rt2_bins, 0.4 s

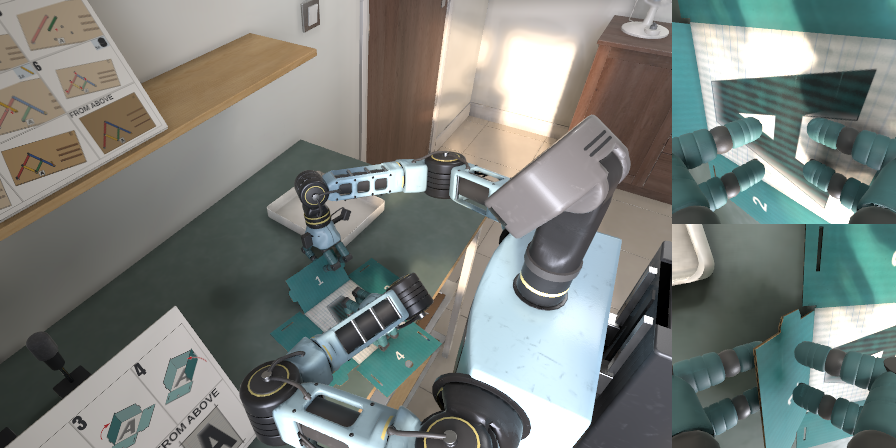R 490 -155 839, -20 7 -98, -93 28 22, 16, tips 19 -17 109, 19 15 109, -19 14 109, -19 -15 110. L 356 -68 807, 50 -10 -86, -85 16 -51, 29, tips 19 23 109, 19 -22 109, -19 -22 109, -19 22 109. Base. Camera 82 463 1658, 39 -63 -67, -86 -50 -3

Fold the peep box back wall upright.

0 108 136 137 147 96 124 231 128 128 128 128 124 128 128 123 128 128 125 128 128 128 128 128 128 128 177 128 128 128 128 128 128 128 128 128 128 128 128 128 128 128
